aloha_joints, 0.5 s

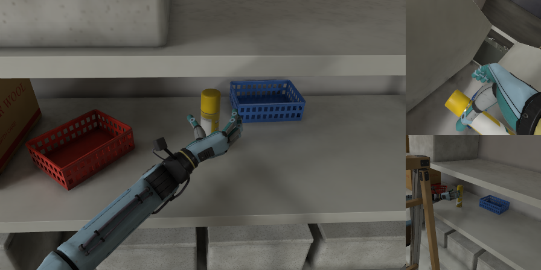R joints 19 98 -90 109 138 -22 44, 211 -713 180, -25 -94 25, -93 30 22, 96, tips 17 -31 114, 21 91 126, 4 91 125, -12 91 122, -28 93 108. Torso joints 851. Camera 293 -22 617, -5 -81 -59, -100 5 1
[0.335, 1.706, -1.578, 1.907, 2.415, -0.382, 0.774, 1.00, 0.017, -0.031, 0.114, 0.021, 0.091, 0.126, 0.004, 0.091, 0.125, -0.012, 0.091, 0.122, -0.028, 0.093, 0.108, 0.851]

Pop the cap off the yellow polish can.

[0.521, 1.675, -1.565, 1.622, 2.432, -0.470, 0.730, 1.00, 0.017, -0.032, 0.114, 0.021, 0.091, 0.126, 0.004, 0.091, 0.125, -0.012, 0.091, 0.122, -0.028, 0.094, 0.108, 0.851]
